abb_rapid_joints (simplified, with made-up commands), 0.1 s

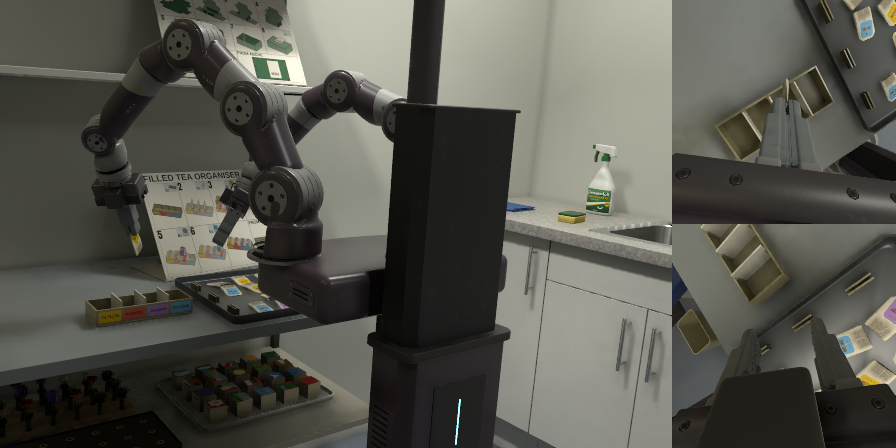R joints -24 34 24 77 46 44 -72, 474 115 150, -4 53 -85, 87 -40 -29, 50. L joints 31 26 13 97 36 48 85, 471 322 192, 25 -35 -90, -64 -76 12, 1. Torso joints 694. Base. Camera -887 774 475, 79 -58 -18, -58 -81 5
T_ROB_R: MoveAbsJ [-23.5,33.8,23.9,76.7,46.5,44.1,-71.5], v10, fine, tool0;
T_ROB_R: g_MoveTo 50.3;
T_ROB_L: MoveAbsJ [30.9,25.8,13.0,96.7,35.5,48.0,85.4], v10, fine, tool0;
T_ROB_L: g_MoveTo 1.3;
Set_torso [694.3];
Set_base [0.0,0.0,0.0];

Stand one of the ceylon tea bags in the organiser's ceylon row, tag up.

T_ROB_R: MoveAbsJ [-23.2,34.0,21.0,81.7,33.5,43.5,-41.6], v300, fine, tool0;
T_ROB_L: MoveAbsJ [29.6,28.1,12.2,93.3,24.4,47.5,78.8], v150, fine, tool0;
T_ROB_L: g_MoveTo 0.0;
